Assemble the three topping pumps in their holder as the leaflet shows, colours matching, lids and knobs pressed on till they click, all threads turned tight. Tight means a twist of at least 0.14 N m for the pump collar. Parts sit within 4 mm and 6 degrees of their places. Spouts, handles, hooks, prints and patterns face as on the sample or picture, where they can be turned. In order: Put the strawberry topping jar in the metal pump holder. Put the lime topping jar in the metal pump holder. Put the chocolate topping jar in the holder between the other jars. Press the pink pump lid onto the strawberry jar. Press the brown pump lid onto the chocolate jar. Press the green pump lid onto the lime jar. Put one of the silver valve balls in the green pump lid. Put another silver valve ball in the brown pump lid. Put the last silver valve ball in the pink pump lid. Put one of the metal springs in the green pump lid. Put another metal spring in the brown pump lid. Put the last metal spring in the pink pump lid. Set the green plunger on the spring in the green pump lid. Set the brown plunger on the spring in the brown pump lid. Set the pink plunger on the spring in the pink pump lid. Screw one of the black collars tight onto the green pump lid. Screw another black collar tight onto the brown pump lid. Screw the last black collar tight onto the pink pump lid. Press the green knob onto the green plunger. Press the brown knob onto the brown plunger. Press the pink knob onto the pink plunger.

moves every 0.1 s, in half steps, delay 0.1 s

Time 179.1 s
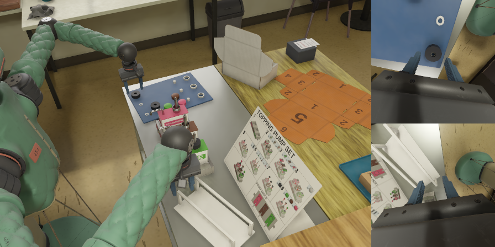C543 R484725414500600500406500467046e424671303 L419762597500600500408500461061e310705659

hold
L499498496
hold
hold
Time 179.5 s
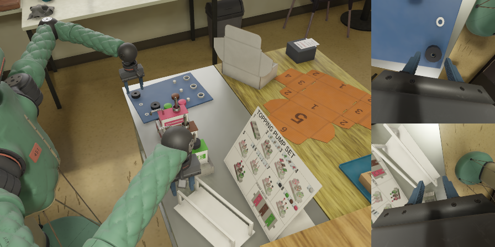C543 R484725414500600500406500467046e424671303 L420762597500600500408500461061e310705659

L499512498
L499528498
L499534498
L499528498
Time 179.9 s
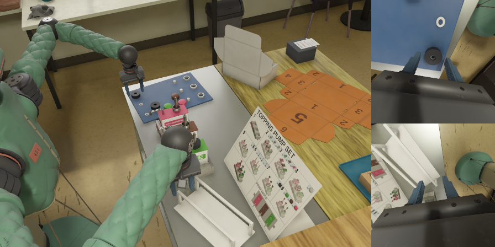C543 R484725414500600500405500467046e424671303 L420767597500600500408500461061e310705659

L498514499
hold
hold
L499496498500500500481
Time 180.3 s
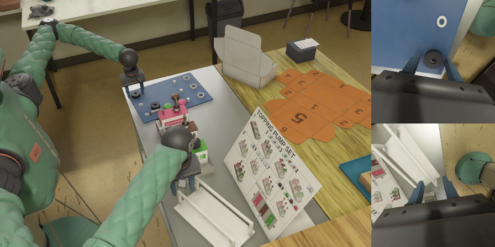C543 R484725414500600500405500467046e424671303 L420770597500600500408500461061e311705659

hold
hold
hold
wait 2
L503472490500492500500
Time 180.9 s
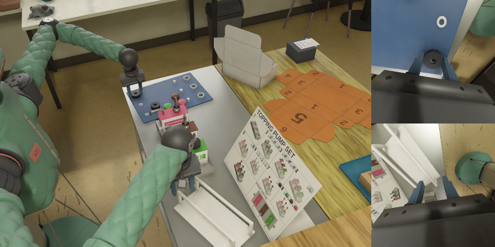C543 R484725414500600500405500467046e424671303 L420770597500600500408500461045e311705659

L511444480500482500500
L525424461501468498500
L537420444500452500500
L544422433500442500500e600466497
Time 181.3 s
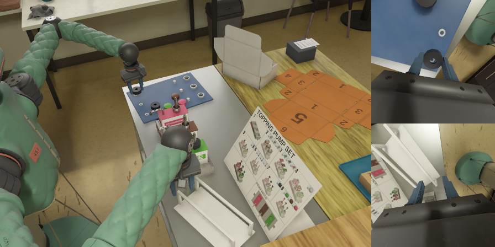C543 R484725414500600500405500467046e424671303 L423760593500600500414500449045e316704660

L550424426500434500500
L553430423500430500500
L551440422500430500500
L552442420500428500500
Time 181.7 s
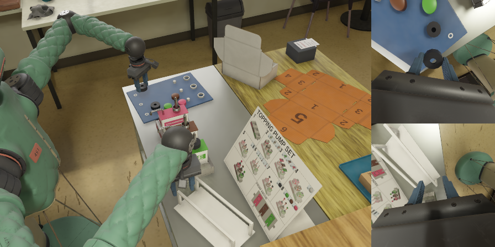C543 R484725414500600500406500467046e424671303 L435743576500600500452500412045e337696659

L554444419498426499500e615458470
L557446418498426499500e612454465
L557448416501424498500e612452459
L557452416501422498500e610452452
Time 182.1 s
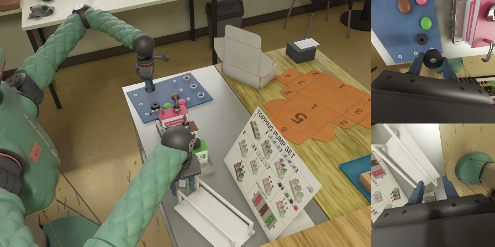C543 R484725414500600500405500467046e424671303 L447732558500600500505500400045e360687653

L559454416500424500500
L557456416498424499500
L558458414499420498500
L557464416501420498500e591454435
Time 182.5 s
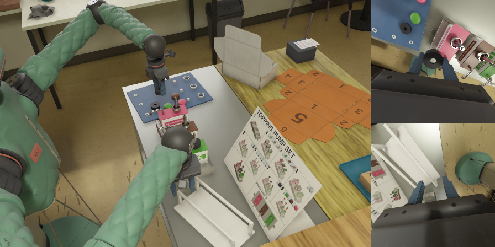C543 R484725414500600500406500467046e424671303 L460723540500600500558500419045e382677642

L560466414500420500500e591452427
L560470412498420499500e586458425
L562478413499418498500e582464422
L560494412501418498500e581470418
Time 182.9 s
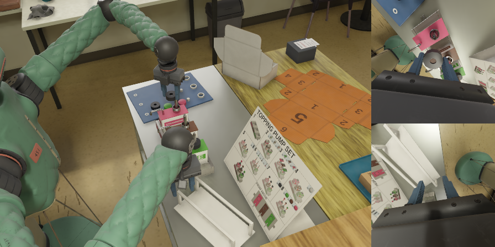C543 R484725414500600500405500467046e424671303 L474717521500600500594500466045e400666628

L556508420501424498500e574480422
L537524446499448498500e553498446
L520532472498470499500e535510470
L506524493498486499500
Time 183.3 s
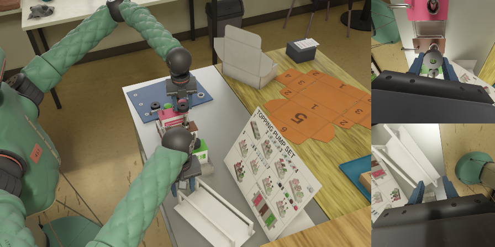C543 R484725414500600500406500467046e424671303 L484719507500600501600500510045e414661613

hold
hold
hold
L498498499
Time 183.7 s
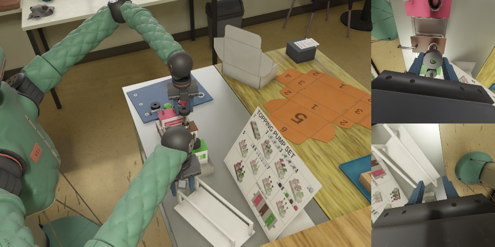C543 R484725414500600500406500467046e424671303 L485722506500600500599500516045e415661612

hold
L497500503
hold
L497498505
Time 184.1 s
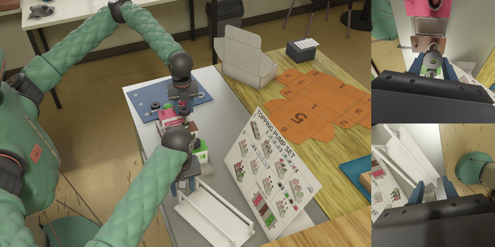C543 R484725414500600500405500467046e424671303 L485722506500600500599500516045e415662612

hold
hold
hold
L498512501
L498526501
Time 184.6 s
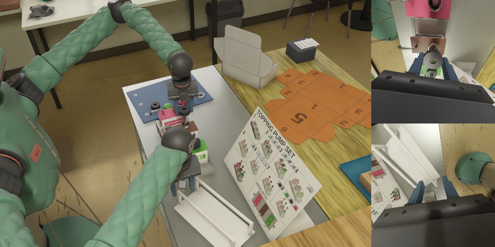C543 R484725414500600500406500467046e424671303 L485722506500600500599500516045e415662612

L498530501
L498528501
L498524501
L498516501
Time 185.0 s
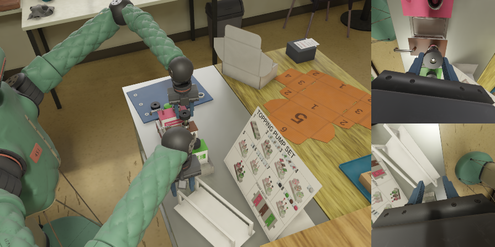C543 R484725414500600500405500467046e424671303 L485729506500600500599500516045e416665612

L498508501
hold
hold
hold
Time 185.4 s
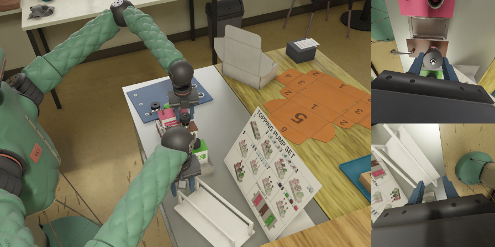C543 R484725414500600500405500467046e424671303 L485731506500600500599500516045e417666613

hold
L498514501
L498532501
L498536501e512520495
L498526501500508500500e510514494
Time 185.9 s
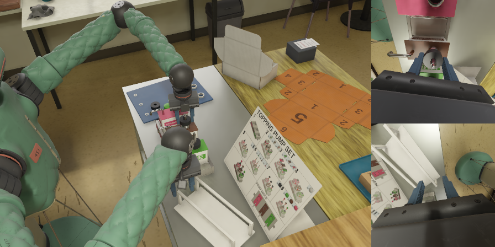C543 R484725414500600500405500467046e424671303 L485736506500600500599500516045e417668613

L496512501501548498500e509518498
L496502501501590498500e510528501
L498502501500608500500
L499502502500612500500e511530499
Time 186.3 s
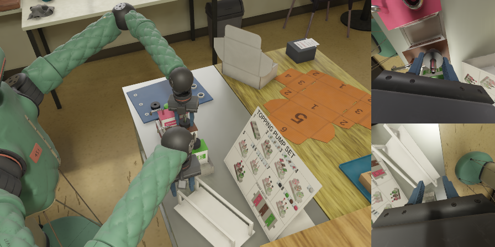C543 R484725414500600500405500467046e424671303 L484738506500600500596500472045e418671613

L499502502500614500500
L498502501500614500500e511526497
L498502501500614500500
L498502501500616500500e508526500
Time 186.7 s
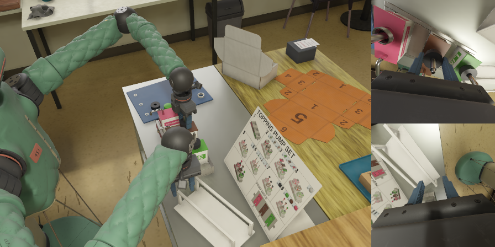C543 R484725414500600500406500467046e424671303 L484738506500600500554500416045e418675614

L498500501500616500500
L498500501500614500500e509524496
L498500501500614500500
L498500501500614500500e509524496
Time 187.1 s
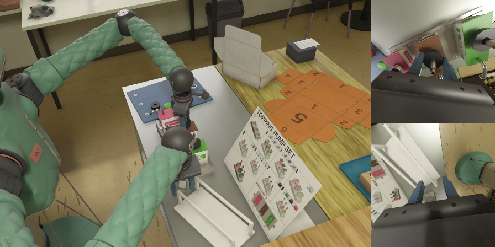C543 R484725414500600500405500467046e424671303 L484739506500600500472500404045e419679614

L498500501500616500500
L498500501500614500500e509524496
L498500501500614500500
L498500501500614500500e507518498
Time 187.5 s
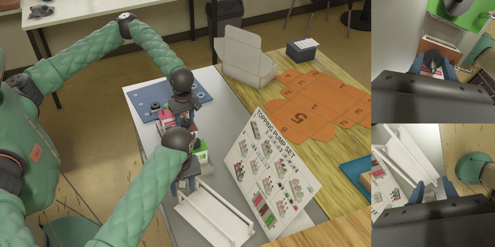C543 R484725414500600500405500467046e424671303 L484739506500600500410500457045e420683615

L498500501500614500500
L498500501500614500500e510520492
L498500501500612500500
L498500501500614500500e507520496
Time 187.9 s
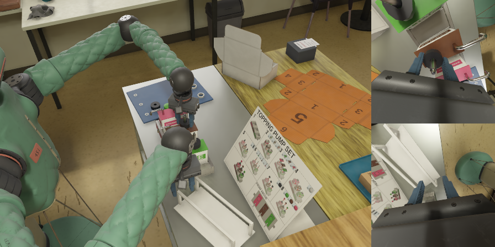C543 R484725414500600500405500467046e424671303 L485739506500600500412500547045e420686615

L498500501500616500500
L498500499500616500500e507518496
L498500499500614500500
L498500501500612500500e508514494
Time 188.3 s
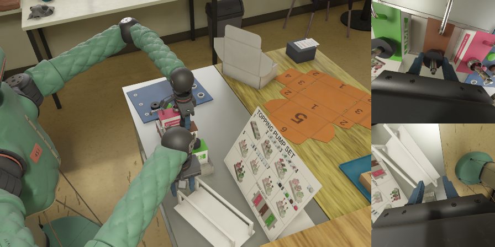C543 R484725414500600500405500467046e424671303 L485739506500600500468500595045e421689615

L498500501498614499500
L498500501498616499500
L498500501500612500510e508518494
L498500499500580500509
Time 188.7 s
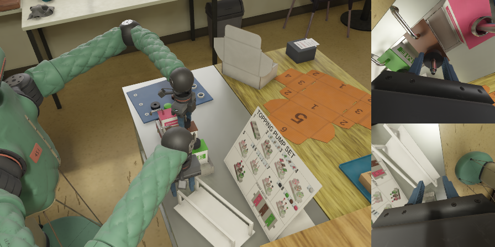C543 R484725414500600500405500467046e424671303 L485739506500600500557500582045e421692615

L498500499500536500500
hold
L498496501
hold
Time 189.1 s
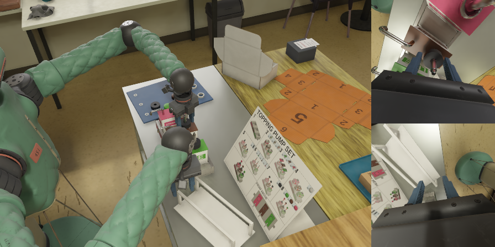C543 R484725414500600500405500467046e424671303 L485739506500600501577500564054e421693615

hold
hold
hold
L498498501500454500500
L498498501500410500500e503496497
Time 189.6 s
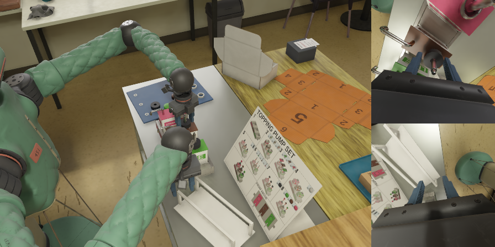C543 R484725414500600500405500467046e424671303 L485739506500600500576500565054e421693615

L498498501500394500500
L498496501501392498500e503490495
L498496501501388498500
L498496501500390500500e503494497
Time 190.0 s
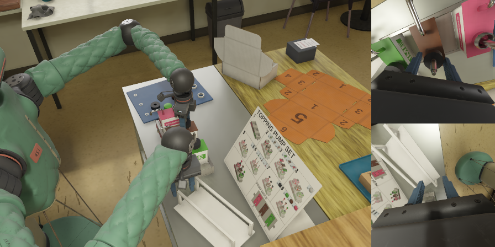C543 R484725414500600500405500467046e424671303 L485739506500600500514500599054e421690615

L498498501498392499500
L498498501500390500500e503496497
L498498501500392500500
L498496501500390500500e503492495
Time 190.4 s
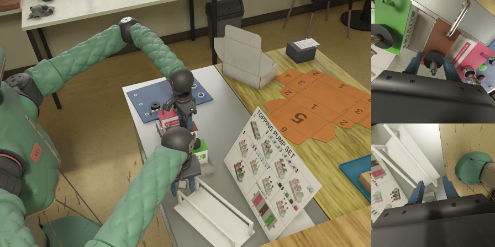C543 R484725414500600500405500467046e424671303 L484739506500600500439500579054e420688615

L498496501500392500500
L498496501500390500500e503490495
L498498501500390500500
L498498501500390500500e504488493
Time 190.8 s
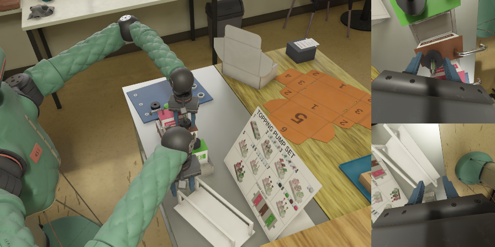C543 R484725414500600500405500467046e424671303 L484739506500600500400500509054e420685615

L498498501500390500500
L498496501500392500500e504490493
L498498501500390500500
L498496501500392500500e504488493
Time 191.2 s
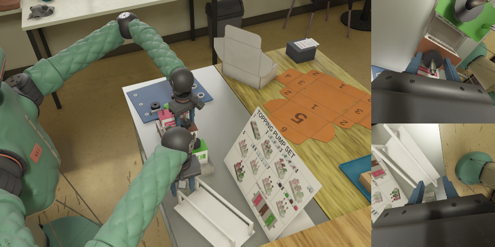C543 R484725414500600500405500467046e424671303 L485739506500600500418500442054e420682615

L498496501500390500500
L498498501500392500500
L498498501500390500500e504490493
L498496501501390498500
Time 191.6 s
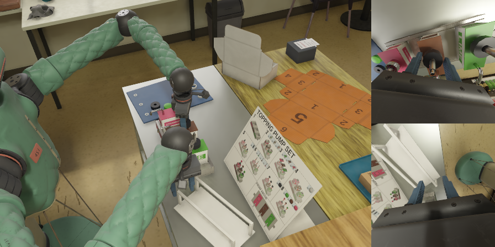C543 R484725414500600500406500467046e424671303 L484739506500600500495500400054e419679614

L498496501501388498500e502484494
L498498501498390499500
L498498501498390499500e505486489
L498498501500390500500
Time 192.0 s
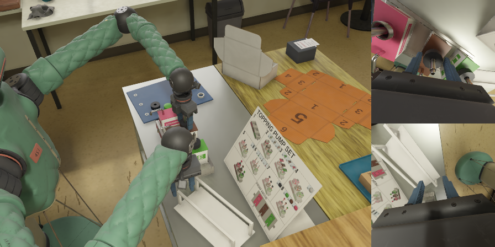C543 R484725414500600500405500467046e424671303 L485739506500600500569500428054e418675614

L498496501500390500500
L498498501500390500500e505486489
L498496501500412500488
L498496501500454500500
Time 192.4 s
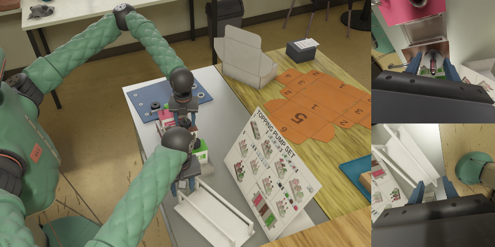C543 R484725414500600500405500467046e424671303 L485739506500600500600500501054e418671613

hold
hold
hold
L498498501500500500497
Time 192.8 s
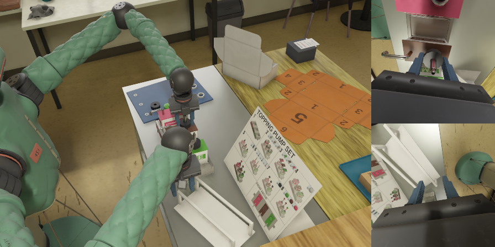C543 R484725414500600500405500467046e424671303 L484739506500600500598500521045e418669613

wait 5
L498498501500546500500
L498498501500590500500e508522500
L498498501498606499500
L498498501500610500500e511526499
